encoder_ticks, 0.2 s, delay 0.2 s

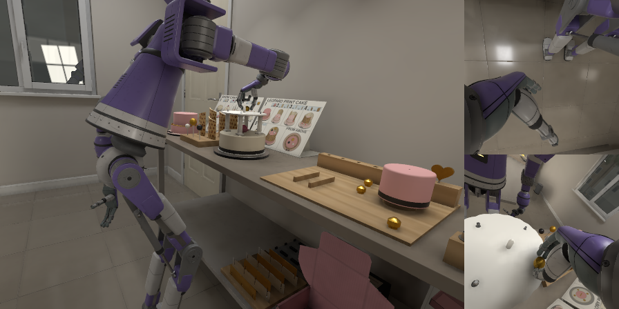R joints 105 3 -80 57 116 -89 -81, 473 100 1016, -2 1 -100, -71 70 2, 29, tips 15 25 124, 24 69 125, 7 69 125, -10 40 66. L joints -20 18 -3 51 65 -43 -15, -192 225 534, -69 -60 -40, -40 -14 91, 96, tips 15 12 123, 21 -106 124, 4 -106 125, -13 -107 122. Torso joints 461. Base. Camera -303 -889 1079, 56 79 -24, 82 -57 6
3244,2080,1143,2702,3367,1040,1131,29,15,25,124,24,69,125,7,69,125,-10,40,66,1820,2249,2018,2623,2789,1561,1882,96,15,12,123,21,-106,124,4,-106,125,-13,-107,122,461,0,0,2048

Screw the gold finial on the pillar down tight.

3249,2061,1142,2672,3365,1010,1090,29,15,24,124,24,69,125,7,68,125,-10,41,65,1820,2248,2019,2622,2790,1561,1881,96,15,12,123,21,-106,124,4,-106,125,-13,-107,122,461,0,0,2048
